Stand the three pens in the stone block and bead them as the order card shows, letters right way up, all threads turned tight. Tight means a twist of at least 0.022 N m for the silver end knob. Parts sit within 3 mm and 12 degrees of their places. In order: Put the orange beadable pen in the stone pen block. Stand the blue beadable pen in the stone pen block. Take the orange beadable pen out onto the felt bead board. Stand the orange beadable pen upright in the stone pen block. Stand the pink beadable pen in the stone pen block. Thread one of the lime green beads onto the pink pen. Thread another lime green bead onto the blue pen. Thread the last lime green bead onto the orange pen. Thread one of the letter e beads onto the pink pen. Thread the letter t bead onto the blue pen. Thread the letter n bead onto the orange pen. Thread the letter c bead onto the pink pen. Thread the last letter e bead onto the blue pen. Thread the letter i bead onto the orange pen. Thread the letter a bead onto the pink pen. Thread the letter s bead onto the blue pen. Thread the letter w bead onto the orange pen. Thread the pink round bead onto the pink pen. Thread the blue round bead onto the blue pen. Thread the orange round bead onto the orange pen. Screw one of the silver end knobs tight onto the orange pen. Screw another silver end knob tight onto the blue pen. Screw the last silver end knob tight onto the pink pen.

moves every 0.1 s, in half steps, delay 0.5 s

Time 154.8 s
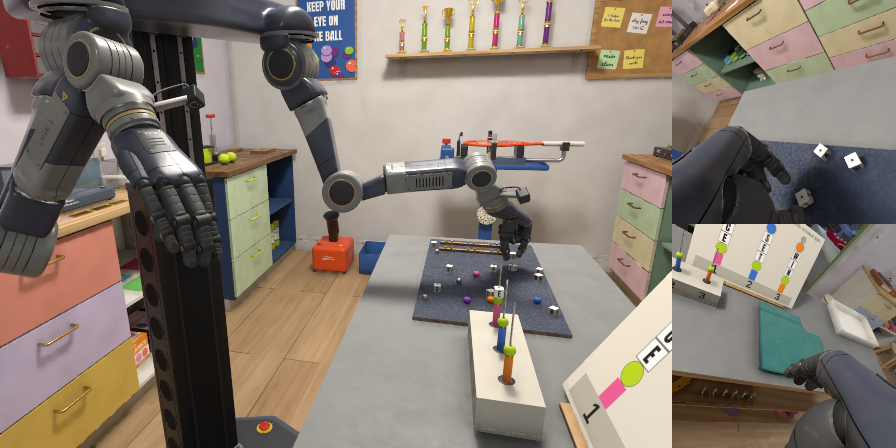C516 R451541372500600500576500435096t515488623i521606624m504606625r487607622l472604602e380548395 L602592493500600500410500456012t515472625i515434626m507456574r490460566l479461559e500551492

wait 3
L498500499
hold
hold
L497498501
hold
hold
L498506499
L499512497
L499518497
L498518499
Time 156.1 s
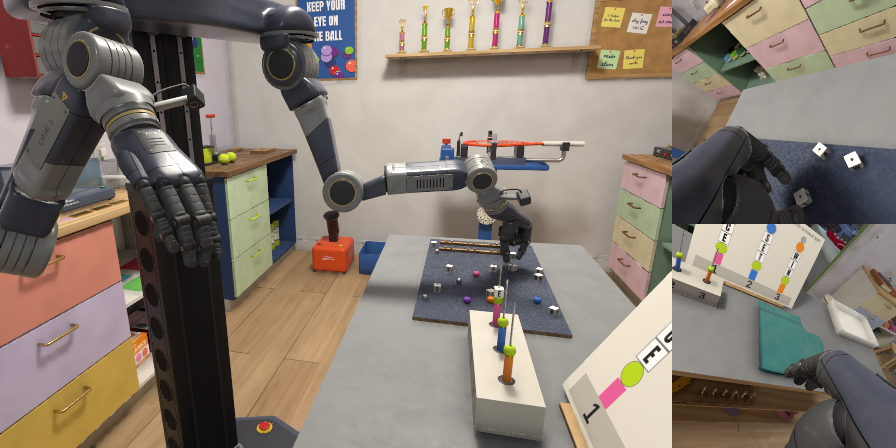C516 R451541372500600500576500435096t515488623i521606624m504606625r487607622l472604602e380548395 L602593493500600500411500455012t515472625i515434626m507456574r490460566l479461559e500551492

L499516502
L499510502
L499504502
hold
hold
Lt500495500i500505500
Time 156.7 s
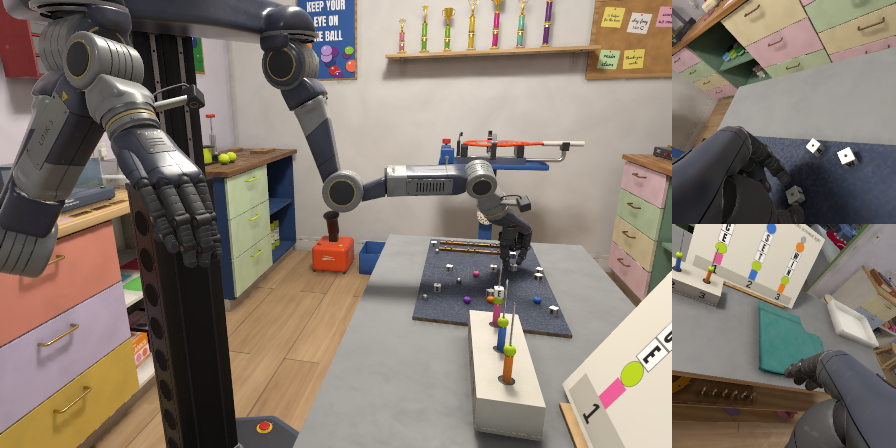C516 R451541372500600500576500435096t515488623i521606624m504606625r487607622l472604602e380548395 L602596493499600500411500455012t515472625i515434626m507456574r490460566l479461559e500551492

Lt500494500
Lt500494500i500506500
Lt500495500i500506500
Lt500495500i501506500
Lt500498499i500502499
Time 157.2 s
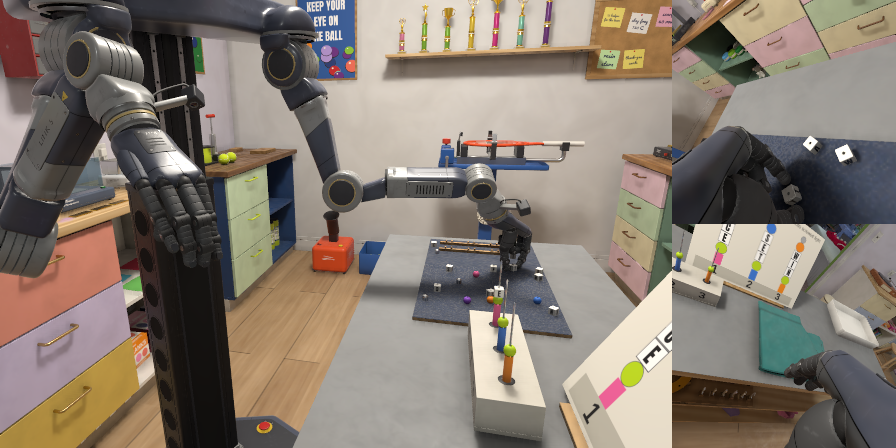C516 R451541372500600500576500435096t515488623i521606624m504606625r487607622l472604602e380548395 L602598493500600500411500455012t515472625i515434626m507456574r490460566l479461559e500551492

L497500501m500500499r500500499
Ll500500499
hold
hold
L497484501500502500500
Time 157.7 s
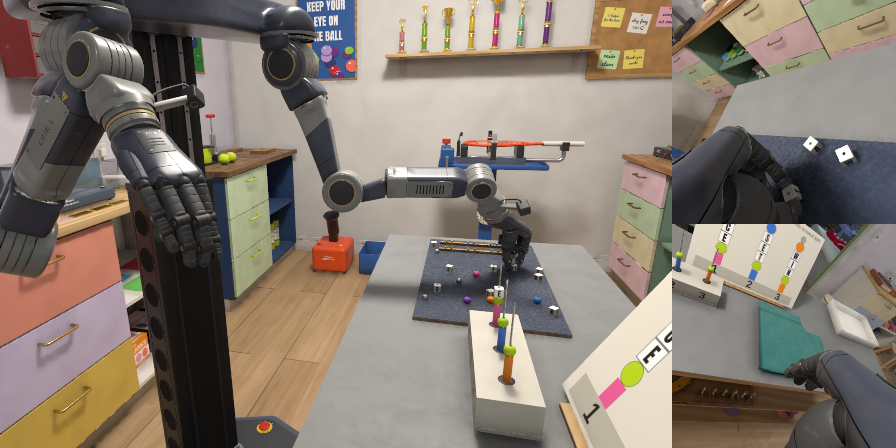C516 R451541372500600500576500435096t515488623i521606624m504606625r487607622l472604602e380548395 L602598493500600500411500455003t515466625i516440627m507456574r490460566l479461559e500551492

L498466499500506500500
L496448495500508500500
L491434486500510500500
L483426464500514500500
L472428442500516500500
L466436428500516500500
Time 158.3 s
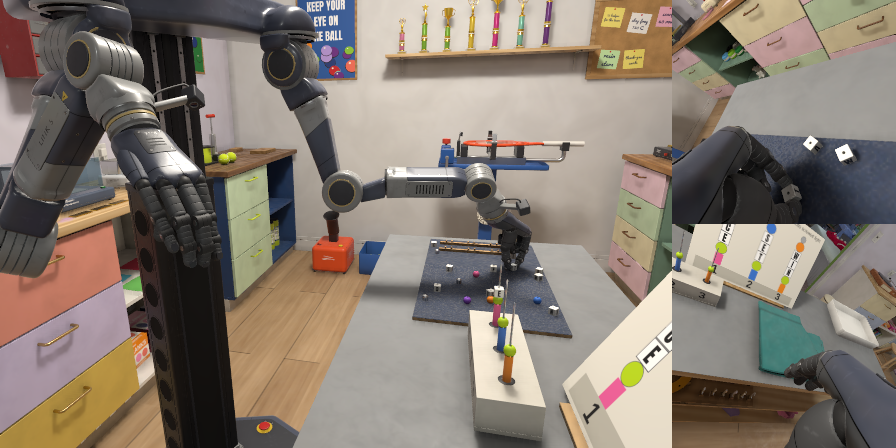C516 R451541372500600500576500435096t515488623i521606624m504606625r487607622l472604602e380548395 L602597493500600500410500456003t515466624i515440626m507456573r490460565l479461558e500551492

L461446419500516500500
L460452416500518500500
L459456415499518502500
L460458413499516502500
L460460413500516500500
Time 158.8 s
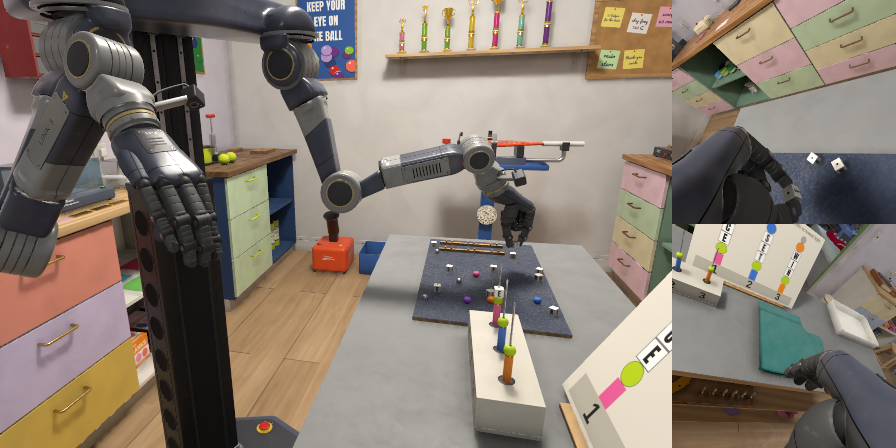C516 R451541372500600500576500435096t515488623i521606624m504606625r487607622l472604602e380548395 L598580485500600500406500466003t515466624i515440626m507456573r490460565l479461558e499551491

L460460413500516500500
L458460412499516502500
L458462412499516502500
L458464412498518499500
L458466412500518500500
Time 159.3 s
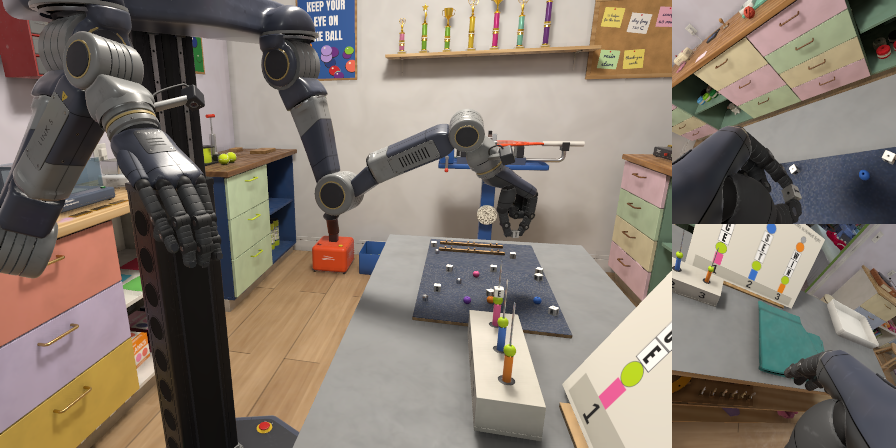C516 R451541372500600500576500435096t515488623i521606624m504606625r487607622l472604602e380548395 L588567462500600500402500481003t515466624i515440626m507456573r490460565l479461558e498551486

L458468412499516502500
L459472411499516502500e513478466
L457476410500518500500
L457482410498516499500
L457490410498516499500
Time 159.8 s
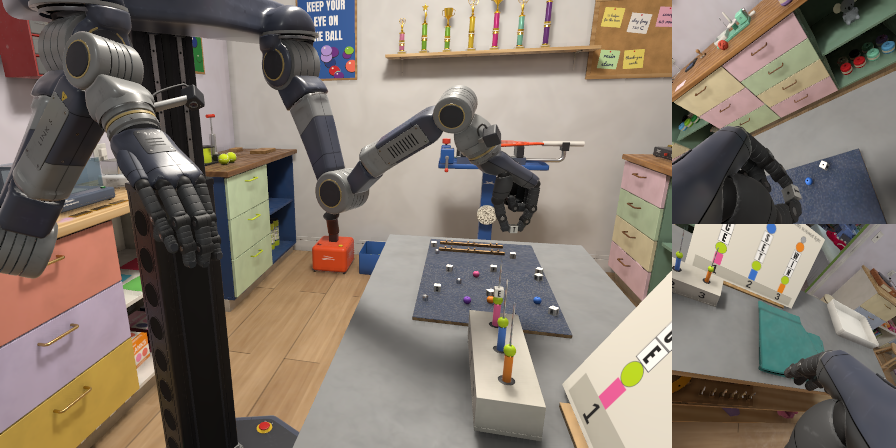C516 R451541372500600500576500435096t515488623i521606624m504606625r487607622l472604602e380548395 L577556437500600500400500497003t515466624i515440626m507456573r490460565l479461558e499548479

L459496418500514500500
L466502428499512502500
L473512443497510501500
L481520463498506499500
L488520480
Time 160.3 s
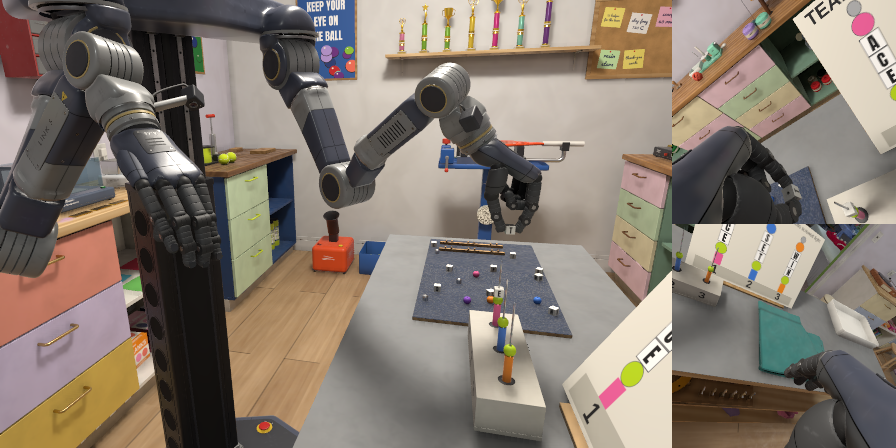C516 R451541372500600500576500435096t515488623i521606624m504606625r487607622l472604602e380548396 L565549412500600500401500513003t515466624i515440626m507456573r490460565l479461558e502542469

L495516493
L498510499
L499506502
L499502502
hold
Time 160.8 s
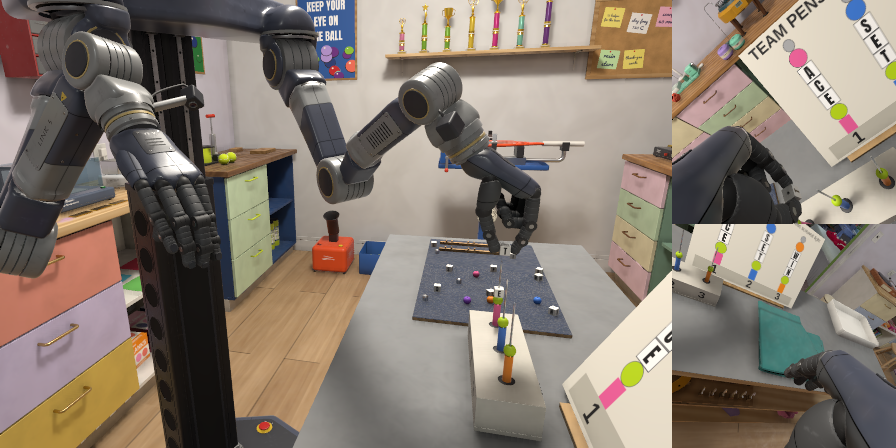C516 R451542372500600500576500435096t515488623i521606624m504606625r487607622l472604602e380548396 L557552393500600500403500523003t515466624i515440626m507456573r490460565l479461558e500538461

hold
hold
hold
L500498504
hold
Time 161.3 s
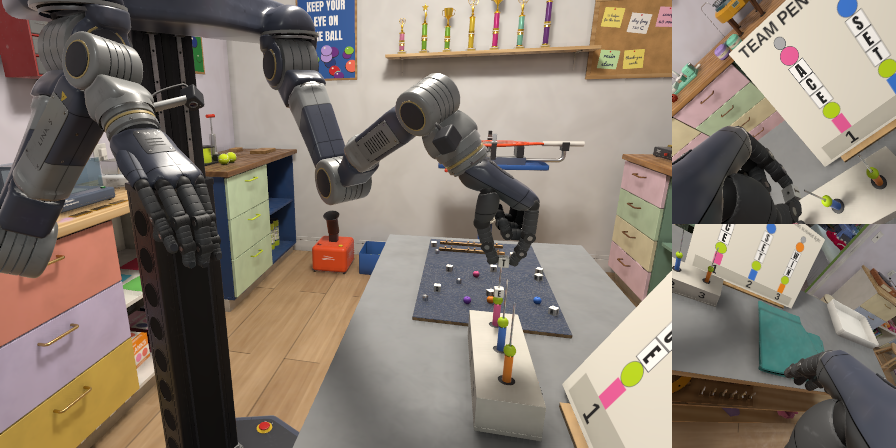C516 R451541372500600500576500435096t515488623i521606624m504606625r487607622l472604602e380548396 L556555392500600500403500523003t515466624i515440626m507456573r490460565l479461558e500539462

L500498504
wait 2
L502502501
L504506497
L505510496
L503512495
L503510495
L504510497
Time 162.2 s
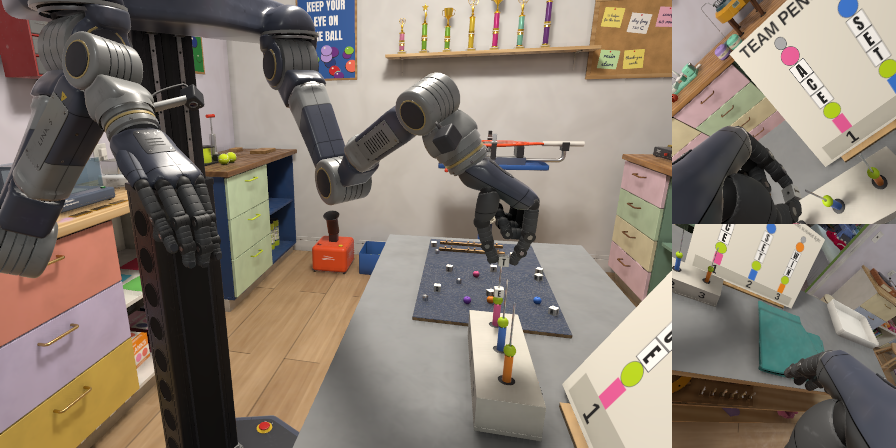C516 R451541372500600500576500435096t515488623i521606624m504606625r487607622l472604602e380548396 L556555392500600500403500523003t515466624i515440626m507456573r490460565l479461558e500539462

L502510501
L499510502
L499506502
L499504502
hold
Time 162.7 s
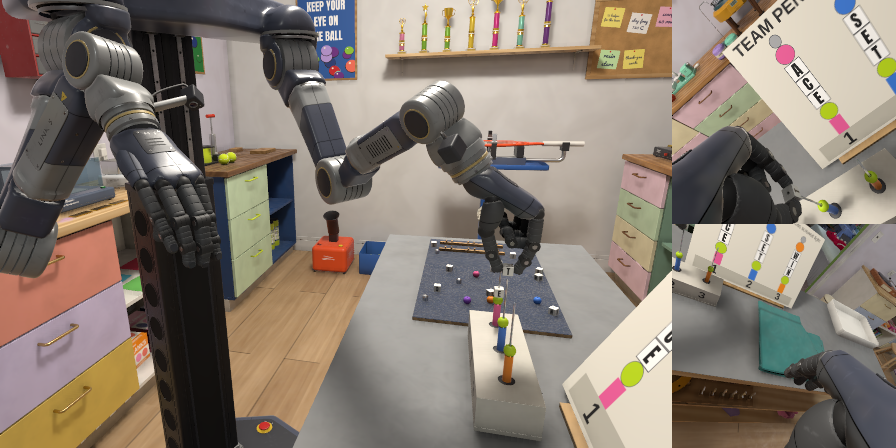C516 R451541372500600500576500435096t515488623i521606624m504606625r487607622l472604602e380548396 L557558390500600500403500523003t515466624i515440626m507456573r490460565l479461558e500538461

hold
hold
L500508504
L500518504
L499526502500498500500
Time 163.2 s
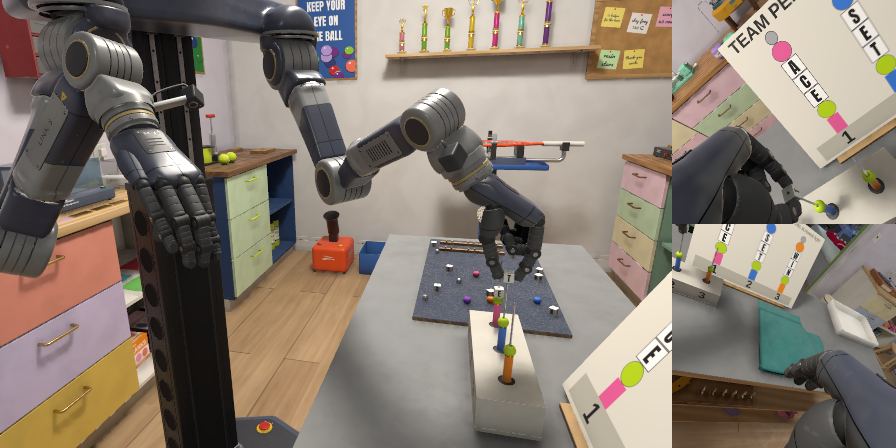C516 R451541372500600500576500435096t515488623i521606624m504606625r487607622l472604602e380548396 L558560390500600500403500523003t515466624i515440626m507456573r490460565l479461558e500539462

L499532502
L499536502500498500500
L498536504
L499528502498498499500
L499522502
L499516502500498500500
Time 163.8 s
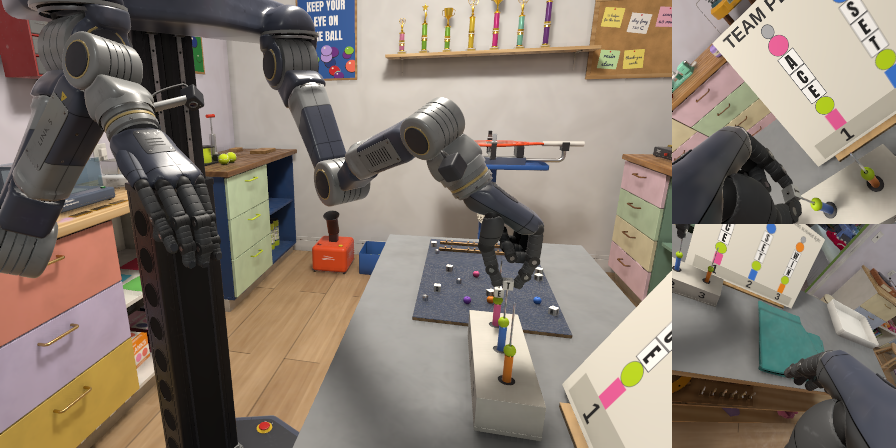C516 R451541372500600500576500435096t515488623i521606624m504606625r487607622l472604602e380548396 L558563390500600500403500523003t515466624i515440626m507456573r490460565l479461558e499540462

L498510504
L501504503
L501502503
hold
hold
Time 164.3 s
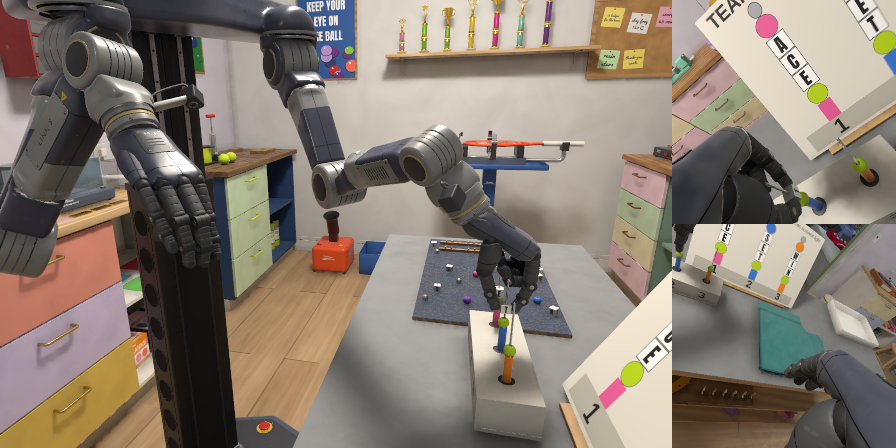C516 R451541372500600500576500435096t515488623i521606624m504606625r487607622l472604602e380548396 L558572390500600500402500521003t515466624i515440626m507456573r490460565l479461558e498541464

Lt500499500i500501500
Lt500499500i500501500
Lt500502500i500499500
Lt500503500i500497500
Lt500504500i499495500
Lt500505500i499494500
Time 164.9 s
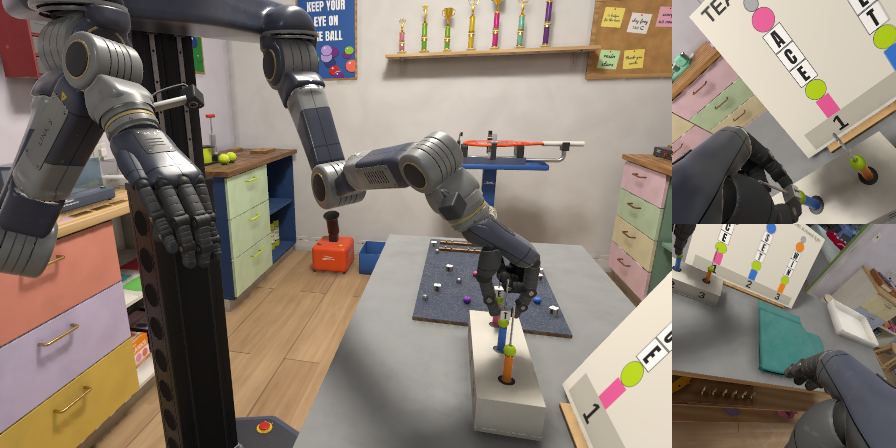C516 R451541372500600500576500435096t515488623i521606624m504606625r487607622l472604602e380548396 L558574390500600500402500520003t515466624i515440626m507456573r490460565l479461558e497542464

Lm500500501r500500501l500500501
Lt500502500i500498500
hold
hold
hold
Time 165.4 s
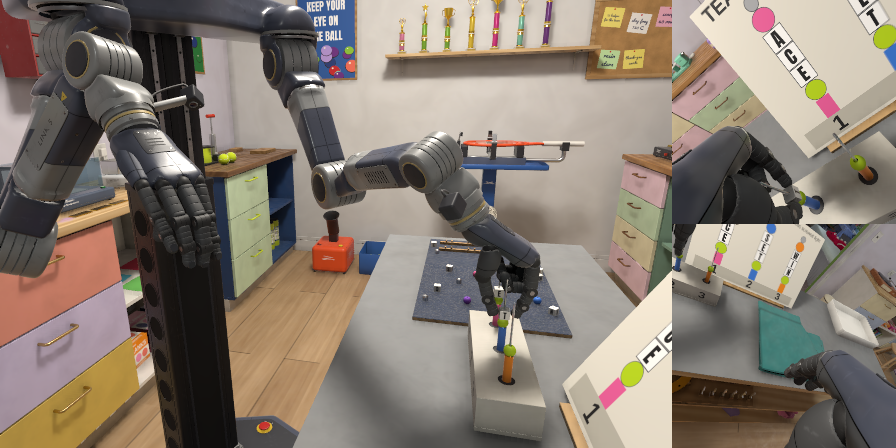C516 R451541372500600500576500435096t515488623i521606624m504606625r487607622l472604602e380548396 L558574390500600500402500520008t515470625i515437626m507456573r490460565l479461558e497542464

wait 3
L498490504
L498478504
L499460502
L499440502
L508426511500502500500
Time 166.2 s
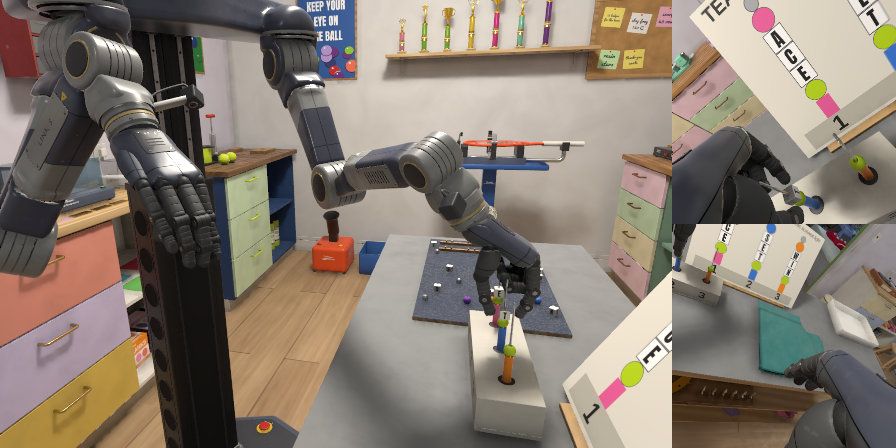C516 R451541372500600500576500435096t515488623i521606624m504606625r487607622l472604602e380548396 L558574390500600500402500520013t515473625i515433626m507456574r490460566l478461559e497542464

L520420526500506500500
L538440547499512502500
L556476565500520500500
L563512574500526500500
L563532574500528500500
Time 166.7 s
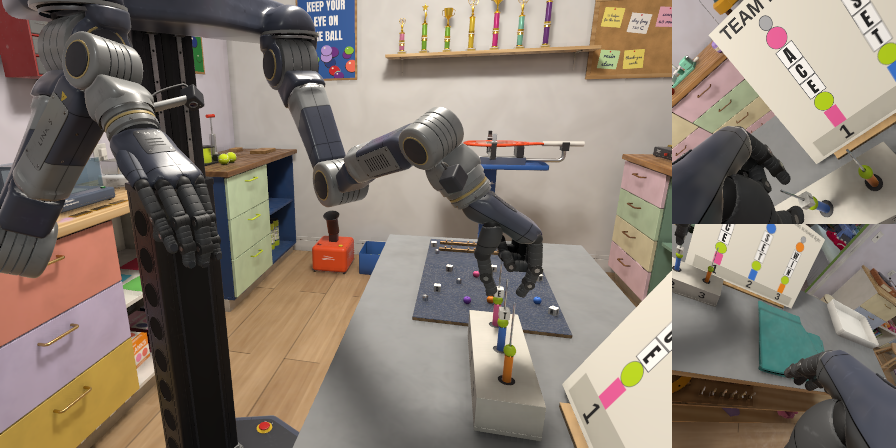C516 R451541372500600500576500435096t515488623i521606624m504606625r487607622l472604602e380548396 L558564390500600500402500521013t515473625i515433626m507456574r490460566l478461559e498540463

L562542571500528500500
L559550569500528500500
L557554568500528500500
L556556565500528500500
L554558565498528499500
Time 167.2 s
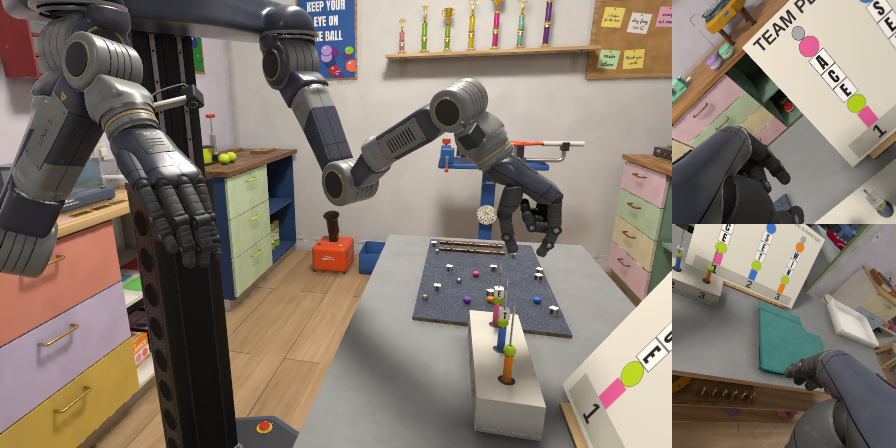C516 R451541372500600500576500435096t515488623i521606624m504606625r487607622l472604602e380548396 L571556405500600500407500537013t515473625i515433626m507456574r490460566l478461559e503541468

L553558564499528497500
L547560556501526498500
L541560546500522500500
L531554536498520499500
L520548526499516497500
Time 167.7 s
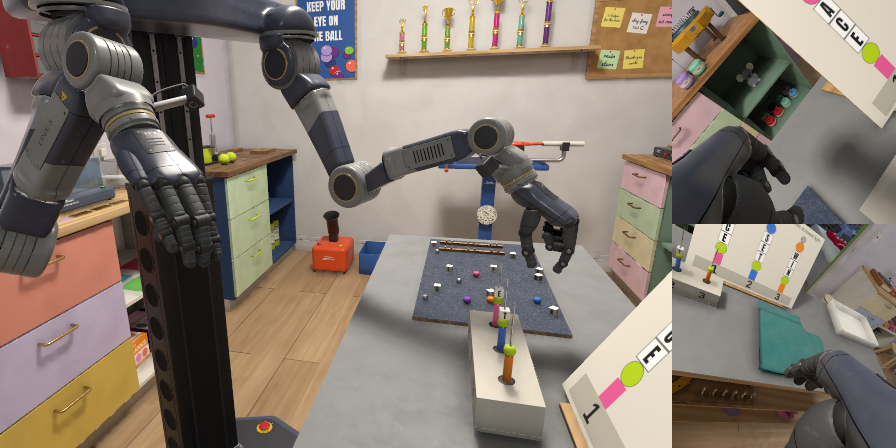C516 R451541372500600500576500435096t515488623i521606624m504606625r487607622l472604602e380548396 L587571423499600500420499561013t515473625i515433626m507456574r490460566l478461559e506545480

L511536517501512498500
L506524510500508500500
L502514505
L499506502500502500500
L499502502
